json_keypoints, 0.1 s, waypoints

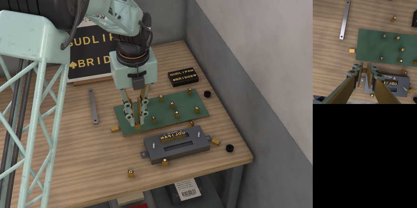R 745 256 90, -1 1 -100, 79 -61 -1, 15. Base. Camera 30 -366 1077, 57 43 -70, 59 -81 -1
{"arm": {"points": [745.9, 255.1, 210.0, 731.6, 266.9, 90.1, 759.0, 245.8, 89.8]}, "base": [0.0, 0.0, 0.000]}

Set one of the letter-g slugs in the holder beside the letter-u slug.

{"arm": {"points": [779.6, 201.2, 209.3, 776.9, 210.7, 89.3, 783.2, 191.7, 89.4]}, "base": [0.1, -0.2, 0.001]}
